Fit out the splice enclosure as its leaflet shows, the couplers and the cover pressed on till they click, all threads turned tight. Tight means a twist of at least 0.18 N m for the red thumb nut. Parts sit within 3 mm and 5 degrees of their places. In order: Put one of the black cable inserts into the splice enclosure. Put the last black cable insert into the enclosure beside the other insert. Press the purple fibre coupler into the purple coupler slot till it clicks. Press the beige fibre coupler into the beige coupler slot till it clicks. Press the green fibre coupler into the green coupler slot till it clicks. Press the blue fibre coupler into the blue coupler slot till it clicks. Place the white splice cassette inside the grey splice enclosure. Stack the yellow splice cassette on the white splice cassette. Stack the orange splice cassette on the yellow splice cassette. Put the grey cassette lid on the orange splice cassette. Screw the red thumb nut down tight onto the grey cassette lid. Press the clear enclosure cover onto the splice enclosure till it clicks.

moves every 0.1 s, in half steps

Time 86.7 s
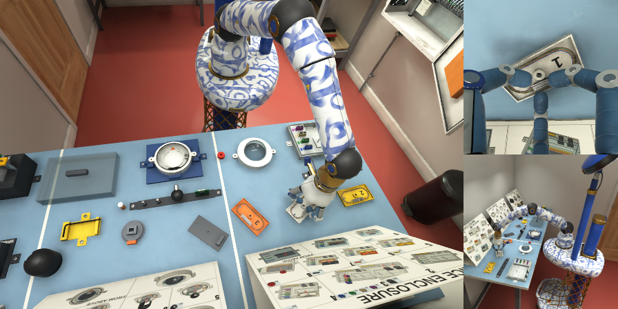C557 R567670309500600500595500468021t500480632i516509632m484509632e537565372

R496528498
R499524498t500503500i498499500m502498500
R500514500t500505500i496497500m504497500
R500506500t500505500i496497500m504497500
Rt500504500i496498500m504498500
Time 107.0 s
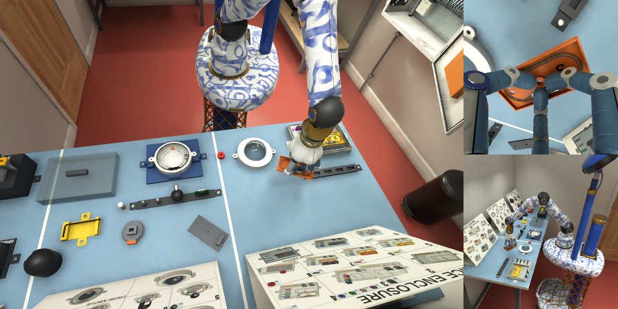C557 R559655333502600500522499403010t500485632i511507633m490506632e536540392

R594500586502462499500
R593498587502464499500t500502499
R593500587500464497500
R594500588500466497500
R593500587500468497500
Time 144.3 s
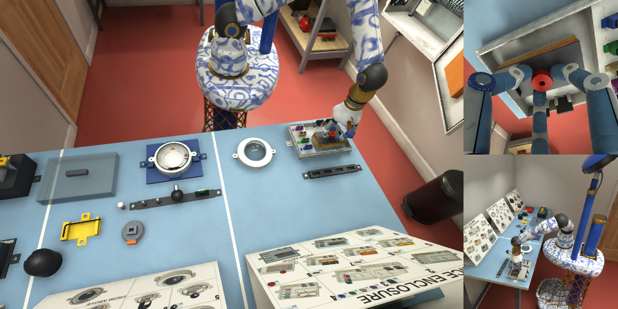C557 R603662374501600500425500566029t500478647i519512647m479510647e577555438

Ri505502500m497503499
Ri503501500
R500498500500488500500t500499500m500501500
R500494500500468500500
R500492500500436500500
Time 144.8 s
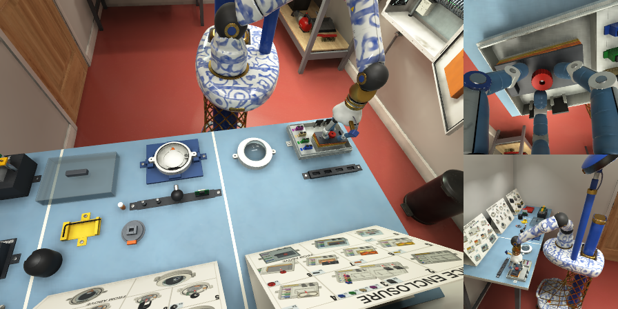C557 R603661374500600500419500558035t500475647i523513647m477513647e576554437

R498492501500404500500
R498494501500384500500
R499498498500378500500e478478474
R500500500500376500500
R500500500500376500500
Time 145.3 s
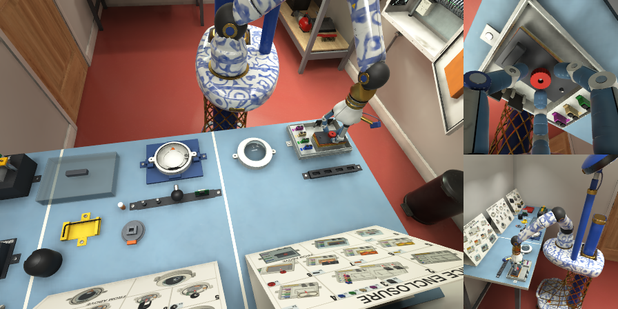C557 R603661374500600500412500453035t500475647i523513647m478513647e571549431

R500498500502376499500
R500498500502378499500
R500498500502376499500e479486471
R498500501500376500500
R500500500502378499500
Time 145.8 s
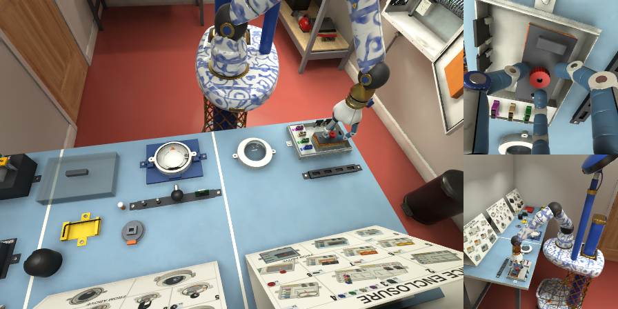C557 R603660374500600500503500400035t500475647i523513647m478513647e565544423

R500498500502378499500
R500498500502376499500
R500498500500376500500
R500500500500376500500
R500500500502378499500e480496473
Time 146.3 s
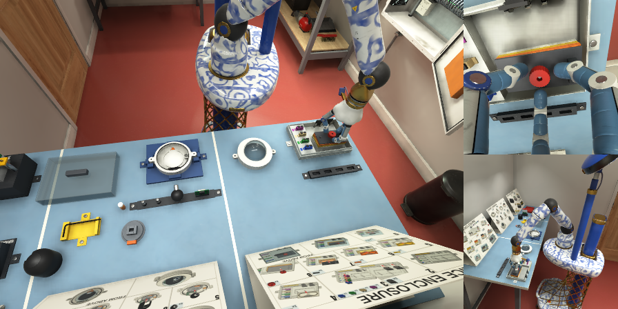C557 R603660374500600500591500460035t500475647i523513647m478513647e558542414

R500500500502378499500
R500500500502378499500
R500498500502378499500
R500498500500378500500
R500498500499376498500
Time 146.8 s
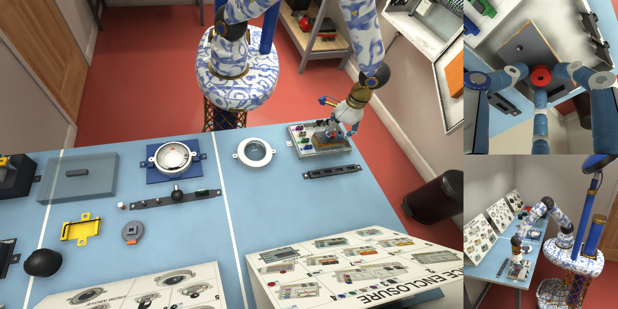C557 R603660374500600500584500555035t500475647i523513647m478513647e553542406

R500500500502376499500e480502473
R498500501502378499500
R498500501500378500500
R498502501500378500500
R500504500502376499500
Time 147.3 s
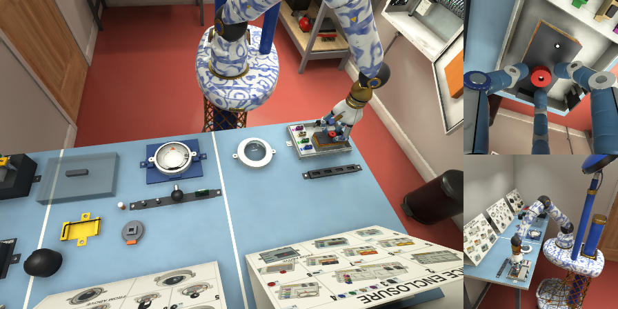C557 R602661374499600500477500597035t500475647i523513647m478513647e548543398

R502506499500376497500
R500506500500376497500t500501500i500499500m501500500e483512470
R498504501500402500500t500505500i496497500m505498500
R498502501500444500500
R500502500500478500500t500505500i495498500m504497500
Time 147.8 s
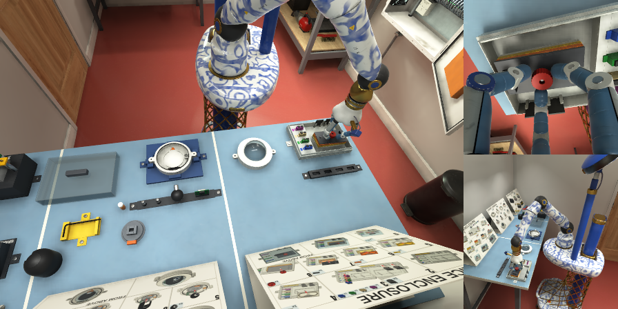C557 R603662374500600500413500550027t500479647i519511647m482511647e544546391

R500500500t500505500i495498500m504497500
R500498500500498500500t500505500i495497500m504497500
Rt500505500i499499500m505497500
R500500500t500503498i495497497m505497497
R500500500500502500500t500507496i490494494m510495494
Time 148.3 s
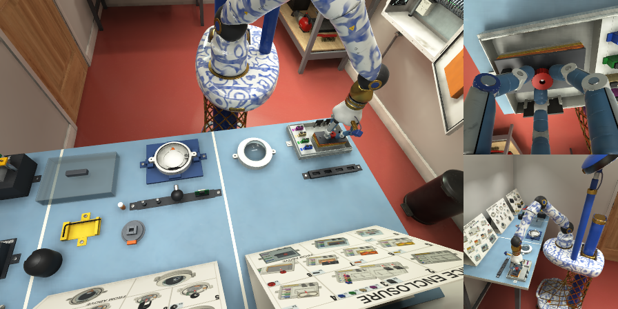C557 R603662374500600500412500548021t500483647i517510647m484509647e544546390

R500500500500532500500t500507496i489494494
R500500500500576500500
R500498500500608500500
R498498501500618500500t500508497i488494495m510493495
R498500501500620500500t500509496i487494494m511493494
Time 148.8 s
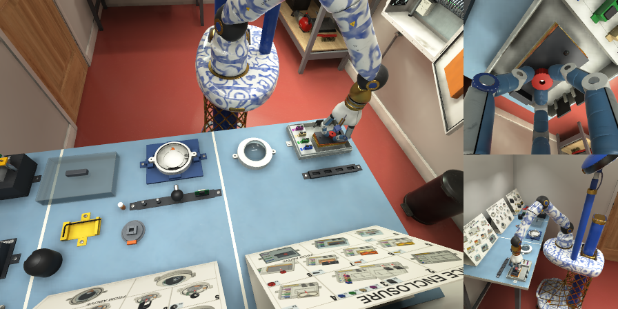C557 R602662374500600500462500592020t500483646i517509646m485509646e547544395

R501500502498620501500t500510495i485493493m512492493
R501500502500618503500
R501498502501620502500m512493494e525494536
R501498502500620500500i485494493
R501500502498620501500
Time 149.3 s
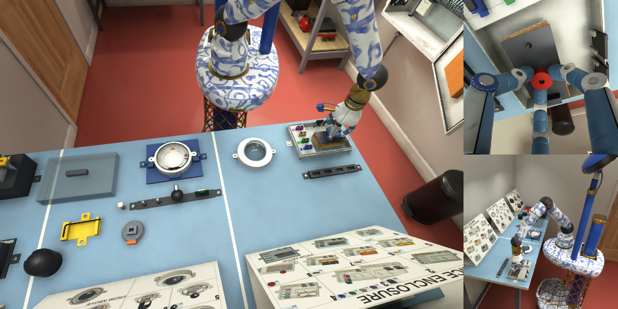C557 R602662374500600500572500570019t500482646i517508646m485507646e553542404

R501500502498620501500
R501500502500620500500
R501500502500620500500
R501500502500620500500
R503500500500620500500
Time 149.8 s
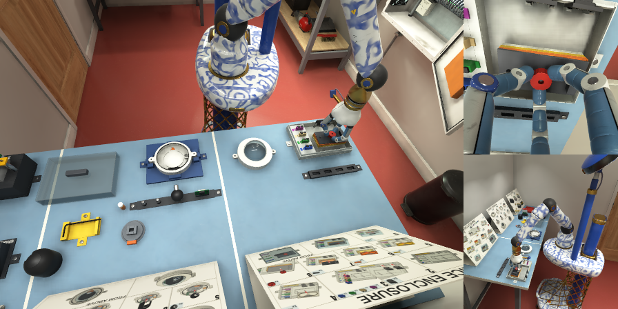C557 R602662374500600500595500469019t500482646i516508646m485507646e558542411

R503500500500620500500e527506535
R503500500501620502500i487494493m513496494
R503500500500620503500
R502500499498618501500
R502500499498620501500
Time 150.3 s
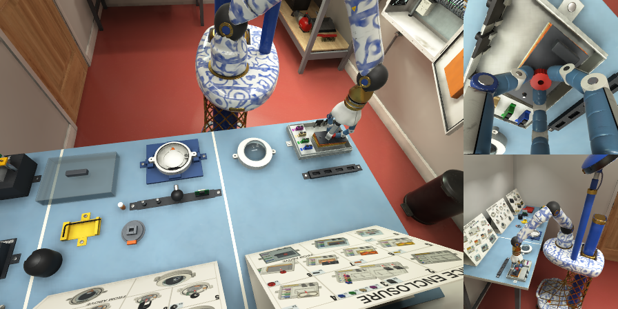C557 R602662374500600500517500401019t500482646i516508646m484507646e564544419

R502500499500620500500
R502500499500620500500
R502500499498620501500e525518536
R500500497498620501500
R500500497498618501500
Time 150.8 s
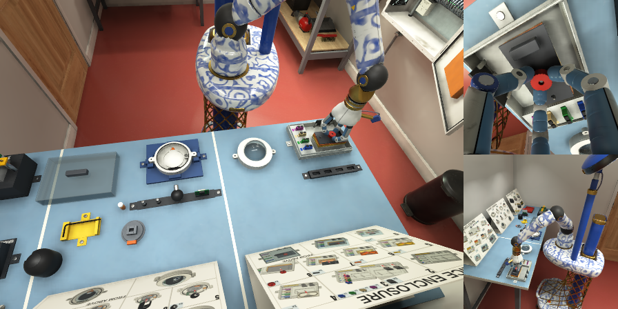C557 R603662374500600500421500439019t500483646i515509646m484508646e569548428

R500500497498620501500
R500500497498620501500
R500500497498620501500i489493494e527526532
R497500497500620500500t500505498i494496497m507497497
R499500498500618500500t500499500i499500500m500499500
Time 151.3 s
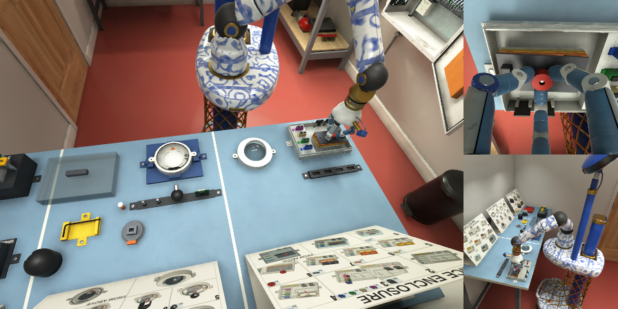C557 R603662374500600500405500531020t500483646i516509646m484509646e575553436

R499500498500590500500t500498500i500501500m499500500
R499502498500542503500t500498500i501501500m498500500
Rt500498500m498500500
R498500501500500500500t500496500i502502499m497501499
Rt500495500i504503500m495502500
